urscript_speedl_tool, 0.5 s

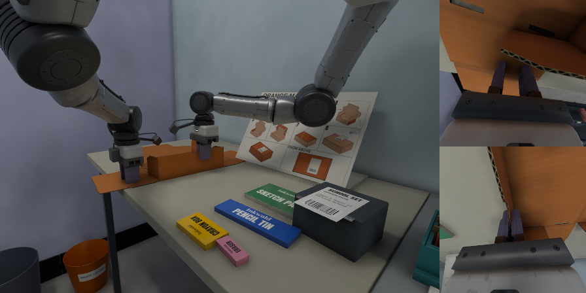R -51 203 724, 0 100 -2, -60 2 80, 3. L -265 244 631, -2 100 4, 65 4 -76, 28. Base. Camera 260, 0 23 97, 100 -1 0

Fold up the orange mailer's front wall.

speedl(in_tool([-0.015, -0.013, 0.000, 0.00, 0.01, -0.01]), a=5) # right
rq_move(255) # right
speedl(in_tool([0.017, 0.030, -0.001, 0.00, 0.00, -0.04]), a=5) # left
rq_move(173) # left
set_base([0.000, 0.000, 0.002])
